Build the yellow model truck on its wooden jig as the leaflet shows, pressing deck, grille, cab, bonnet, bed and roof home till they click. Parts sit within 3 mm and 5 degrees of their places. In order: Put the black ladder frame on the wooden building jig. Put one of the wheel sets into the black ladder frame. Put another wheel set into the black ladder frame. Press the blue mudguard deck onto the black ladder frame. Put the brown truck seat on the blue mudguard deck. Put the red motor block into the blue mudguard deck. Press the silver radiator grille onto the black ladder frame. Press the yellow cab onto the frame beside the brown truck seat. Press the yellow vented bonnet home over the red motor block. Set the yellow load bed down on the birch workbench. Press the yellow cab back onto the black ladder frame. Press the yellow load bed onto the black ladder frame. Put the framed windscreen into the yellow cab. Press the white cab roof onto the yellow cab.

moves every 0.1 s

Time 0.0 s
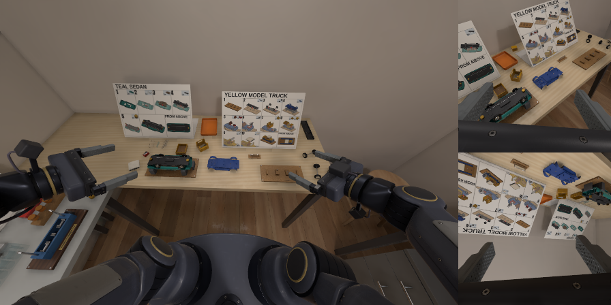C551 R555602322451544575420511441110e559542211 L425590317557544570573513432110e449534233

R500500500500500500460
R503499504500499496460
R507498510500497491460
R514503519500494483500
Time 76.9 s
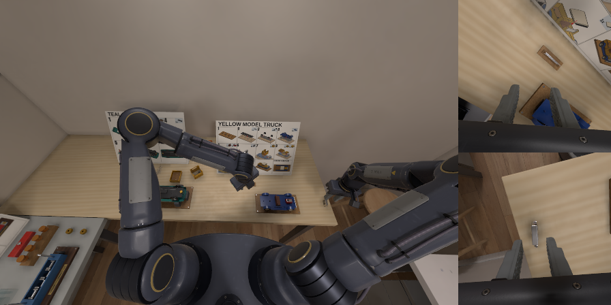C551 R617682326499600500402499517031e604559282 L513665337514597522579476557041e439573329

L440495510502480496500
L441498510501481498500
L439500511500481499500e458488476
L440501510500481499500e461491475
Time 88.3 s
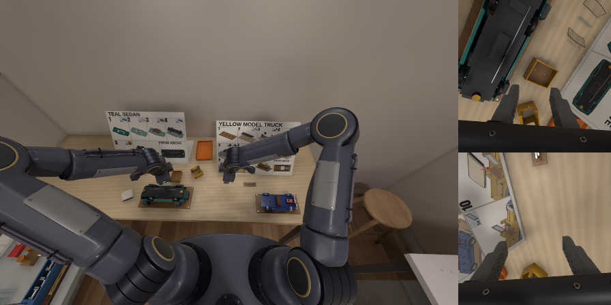C551 R491673355485595528482525405074e560569323 L425666349493595531462468587041e396555286

R441507519496533513500 L501499499
R441507520495533514500
R444507520496532514500
R446508519496530513500
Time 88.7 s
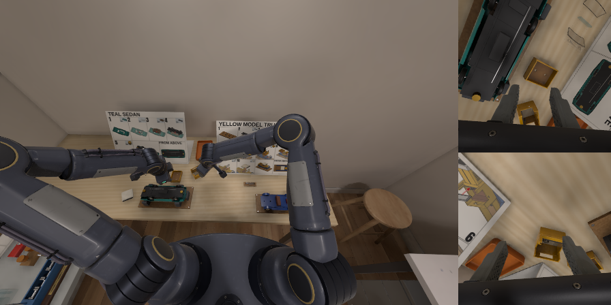C551 R465676364481594530435511424074e540579329 L425666349493595531462468587041e397555286

R459511514496523510500
R476512508498515507500
R490507504500507504500
hold
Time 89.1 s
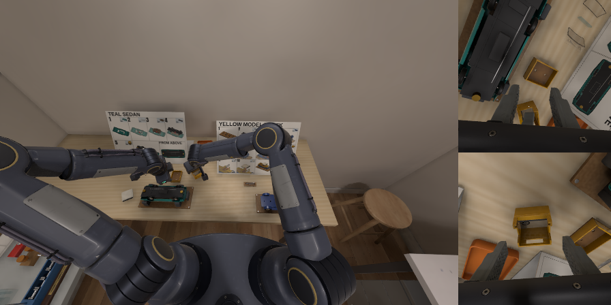C551 R453681368479593531418500442074e529586330 L425666349493595531462468587041e397555286

hold
R502500499500500500500 L501499499
hold
R501499499
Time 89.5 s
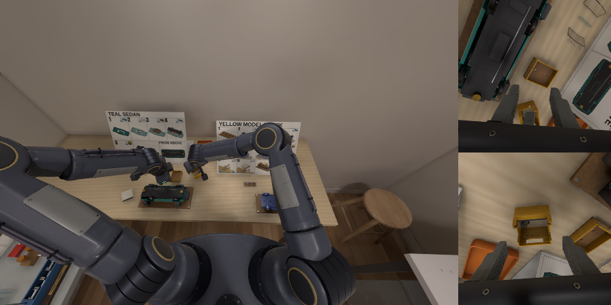C551 R453681369478593531418500442074e529586330 L425666349493595531462468587041e397555286

hold
R502498499 L502499499
hold
hold
hold
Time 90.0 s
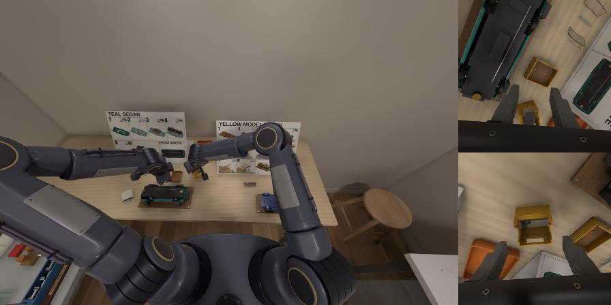C551 R453681369478593531418500442074e529586330 L425666349493595531462468587041e397555286

R501508500
R501517500500500501500
R501521499
R501520499
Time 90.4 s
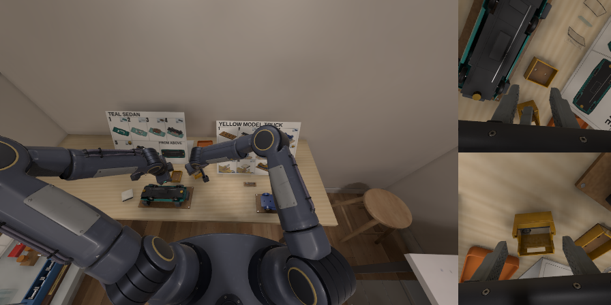C551 R453687369478592531418500442074e528589331 L425666349493595531462468587041e397555286

R500517499
R501514499
R501508499
hold
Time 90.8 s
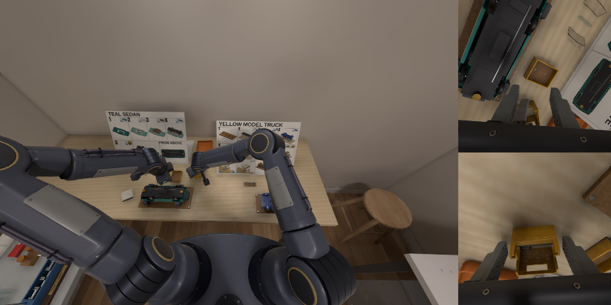C551 R453693369478592531418500442074e527593332 L425666349493595531462468587041e397555286

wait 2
R501499499500500500460
R501499499500500500460
R501499499500500500460
R501499499500500500460
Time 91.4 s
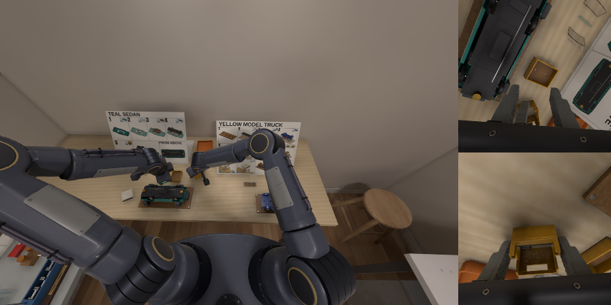C551 R453693369478592531418500442054e527593332 L425666349493595531462468587041e397555286

R500499499500500500460
R500499499500500500490
R501499499500500500490
R501499499500500500490
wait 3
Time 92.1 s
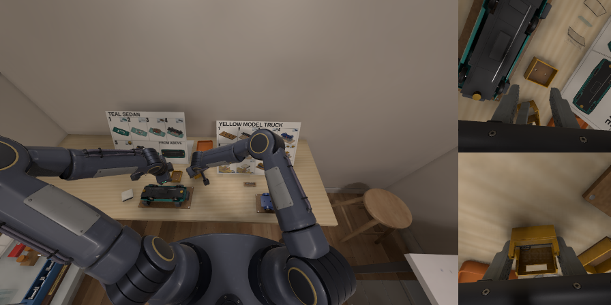C551 R453693369478593531418500442053e527593332 L425666349493595531462468587041e397555286

hold
R505489497
R512478495501498499500
R528475490501494498500
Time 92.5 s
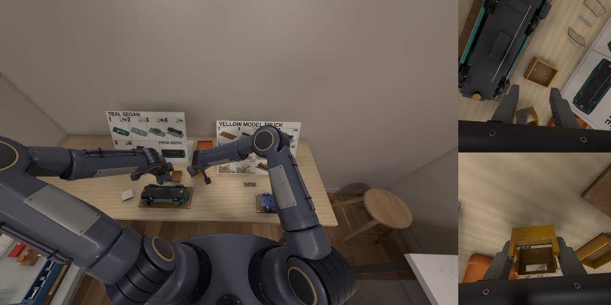C551 R456687367478592531420501440053e529589331 L425666349493595531462468587041e397555286

R543477483501490496500
R552481480501488495500
R556483478501488494500
R555486478501488494500
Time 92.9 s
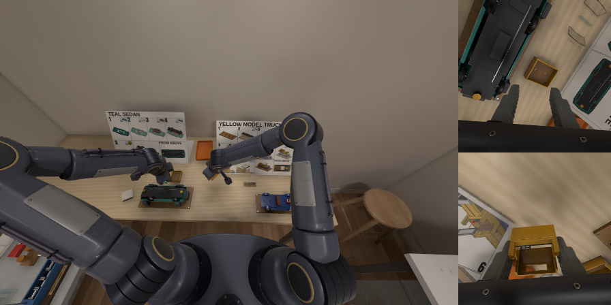C551 R478679359480593529431508428053e546575328 L425666349493595531462468587041e396555286

R554486478501487494500
R557486477501487495500
R556487478500487496500
R555490478499487497500
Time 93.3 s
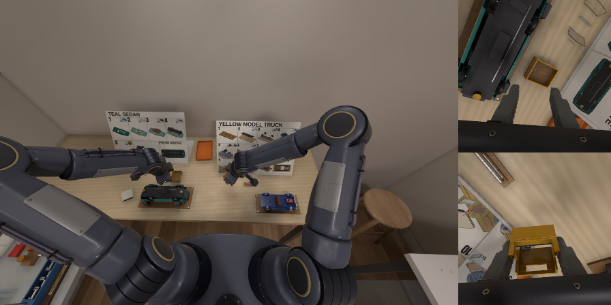C551 R502674350481594527448513416053e564564319 L425666349493595531462468587041e396555286

R555493477498487499500
R555496476497486500500e554495471
R552498477496486501500
R549500478496487503500
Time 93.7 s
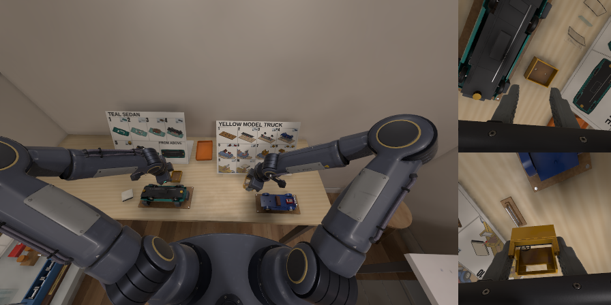C551 R525672340475595518466509406053e586561306 L425666349493595531462468587041e396555286

R548500479496487504500
R547500480497487504500
R547501479497487504500
R547502479497487504500
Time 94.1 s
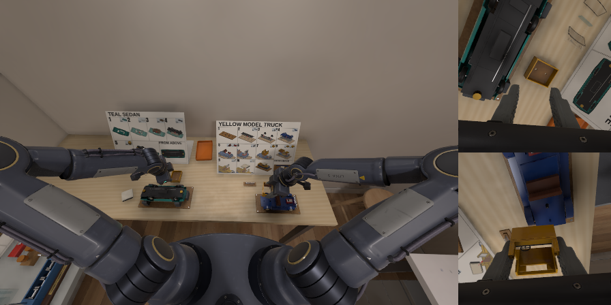C551 R545673331467594508483502401053e607566289 L425666349493595531462468587041e396555286

R547503479497487504500
R537506484498490504500
R524509489499493503500
R511507495
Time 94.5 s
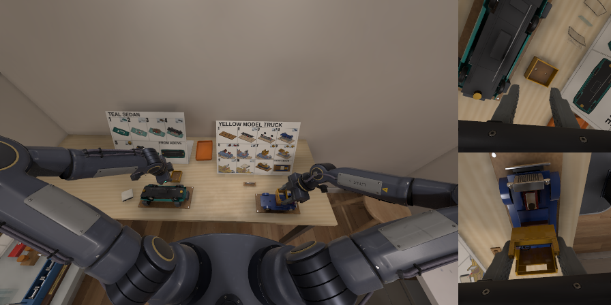C551 R558676325461592501496499400053e618574275 L425666349493595531462468587041e396555287

hold
R500499499
hold
R500500499 L500499499
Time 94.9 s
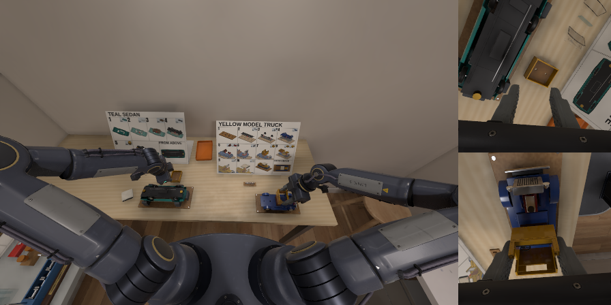C551 R559676325462592501497500400053e619574275 L425666349493595531462468587041e396555287

R500504499501499499500
R500507500
R500508499
R500508499
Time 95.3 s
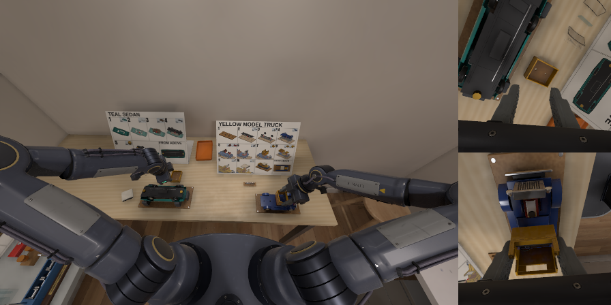C551 R559679325462593501498500400053e619575277 L425666349492595531462468587041e396555287

R500508499
R500508499
R500507499
R500507499
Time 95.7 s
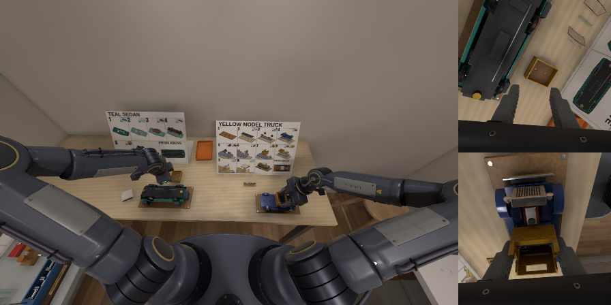C551 R559682325462593501497500400053e620578278 L425666349492595531462468587041e396555287

R500507500
R500507500
R500506499
R500505499
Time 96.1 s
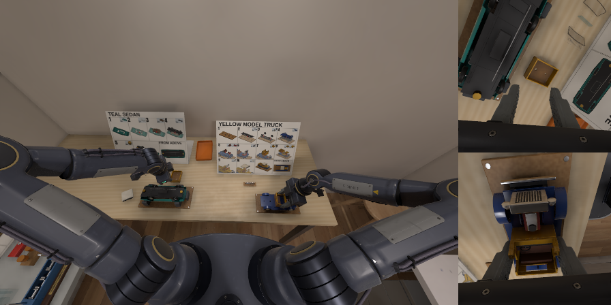C551 R559685326462593501497500400053e620580280 L425666349493595531462468587041e396555287

R500504499
R500505499
hold
hold
R500500499
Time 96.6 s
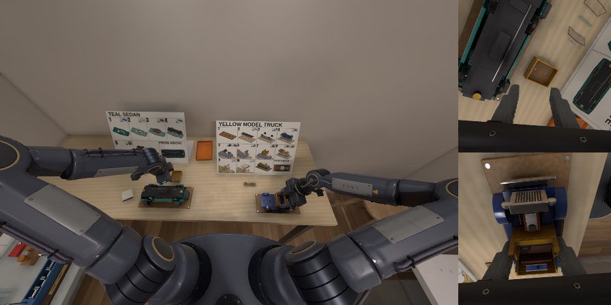C551 R559685326462593501497500400053e621580280 L425666350493595531462468587041e396555287

R500496499
R500495498
R500496498
hold
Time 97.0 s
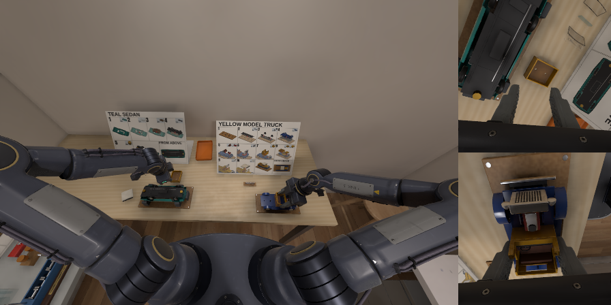C551 R559684325462593502497501400053e620579279 L425666349492595531462468587041e396555286

hold
R500501499
R500503499500500500514
R500503499500500500513
hold
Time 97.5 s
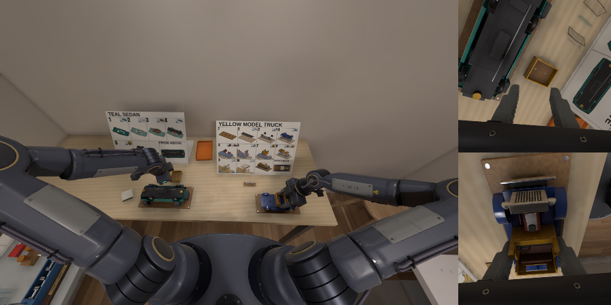C551 R559685325462593501497500400053e620580280 L425666349492595531462468587041e396555287

hold
hold
hold
R500499499
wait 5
R499500499
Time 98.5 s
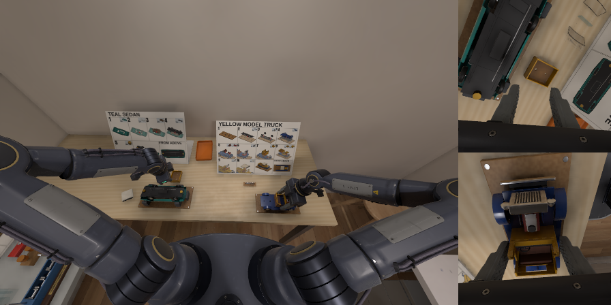C551 R559685325462593501497500400066e620580280 L425666349492595531462468587041e396555287

hold
hold
hold
R500488499 L507490502500501500535
R503475499500501498500 L516480505500503500500
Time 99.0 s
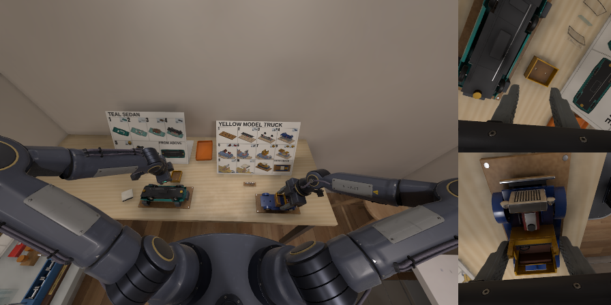C551 R558684325462593501497500400066e620579279 L426665350493595531462468587041e397554286

R517467498501505493500 L530472510500505499500
R532465498503509488500 L542468515500507498500
R547470497505513483500 L547466518501508498500
R557478496506516480500 L549466518501508498500e509502515
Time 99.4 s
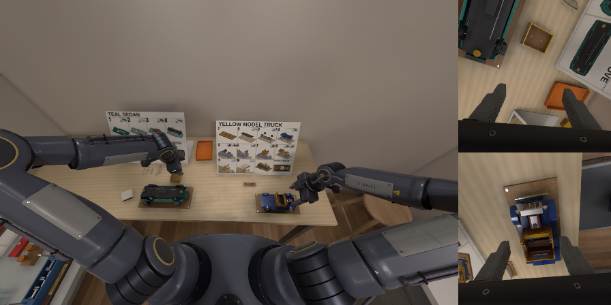C551 R571670325479597509485506401066e611560268 L442651356497595532470468590076e401552288

R562484496506517480500 L550467518500508498500e509505519
R562488496507517482500 L550469518500508498500e511506523
R562493495506517486500 L551472519501508498500e514507526
R563497493505518489500 L554474520501509498500e518509530
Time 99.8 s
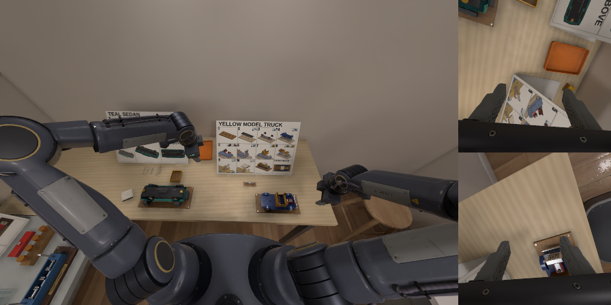C551 R599664323509598520464522409066e600548260 L465638365504594533481469593076e407554298

R560501493504517492500 L555478519501509498500e522511532
R555503494504515494500 L554480520502509498500e526511533
R545503495503512495500 L555481520502509498500e530512533
R531502496502508497500 L552483519501509499500e532513529
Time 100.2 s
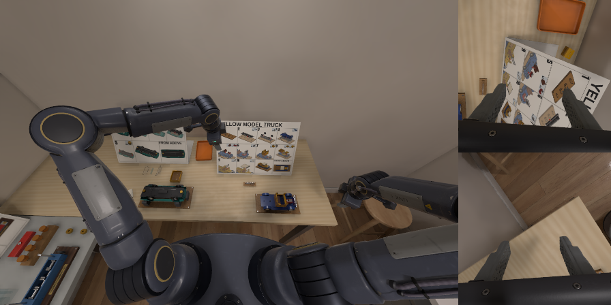C551 R622666321523595521447530421066e601550259 L489629373511594533493468594076e417559312

R515500497501504498500 L540488514501507499500
R504499498 L528491510502505499500
L513494505
hold
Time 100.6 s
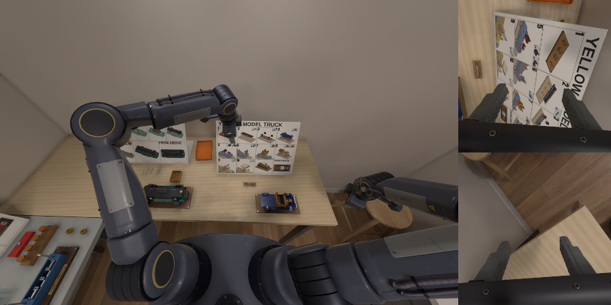C551 R626666320525594521445532423066e602550259 L502625378514593533500467594076e427562318

L499499499
hold
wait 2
L498499499
R498499499 L497499499
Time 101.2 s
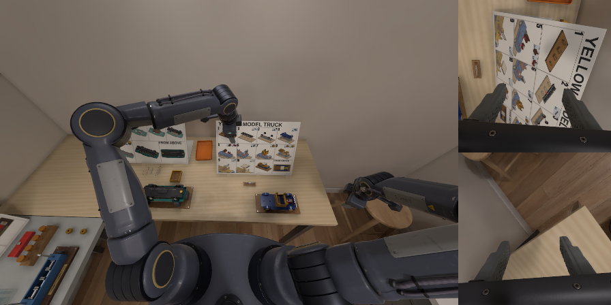C551 R626666320525594521445532423066e602550259 L502625378514593533500466594076e427562318

L497499499
hold
hold
hold
B507503500
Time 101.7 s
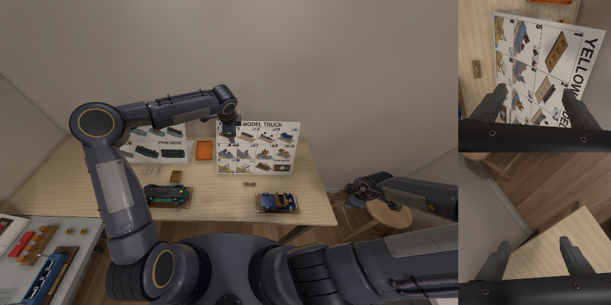C551 R626666320525594521445532423066e602550259 L501625378514593533500466594076e426562318

B519510500
B532517500
R497499503 B542522501
B547524501
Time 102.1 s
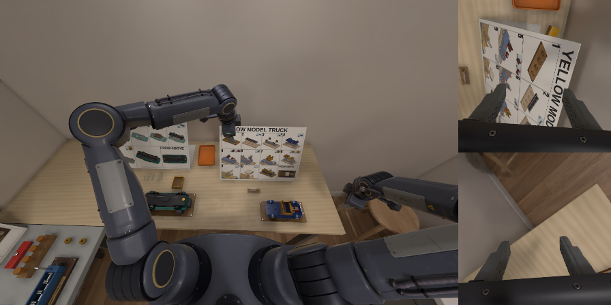C551 R625666321525594521445532423066e601550259 L501625379514593533500466594076e426562319

B549525501
B546524501
B539520500
B527513500
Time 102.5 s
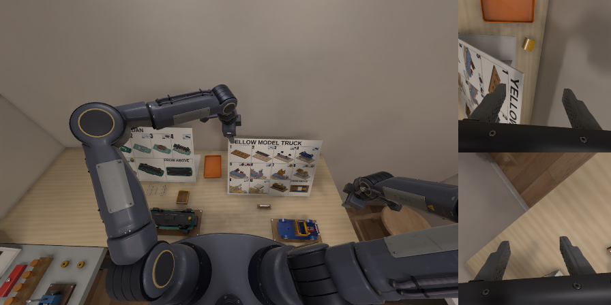C551 R626666320525594521445532423066e602550258 L501625378514593533500467594076e427562317

L501498496500500500500 B513506500
hold
hold
hold
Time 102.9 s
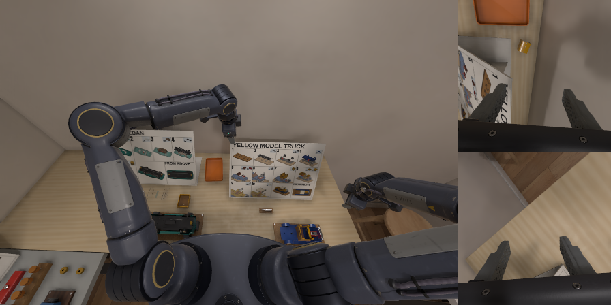C551 R626666320525594521445532423066e601550259 L501624378514593533500467594076e426561318

hold
hold
hold
hold
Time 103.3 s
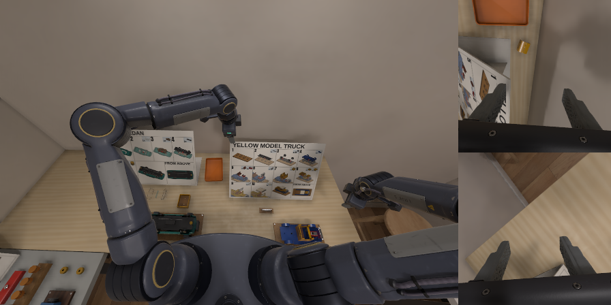C551 R626666320525594521445532423066e602550259 L501625378514593533500467594076e426562318

L491501504495502500500
L484505511489504500500
L481518516486506500500
L483531518485508500500
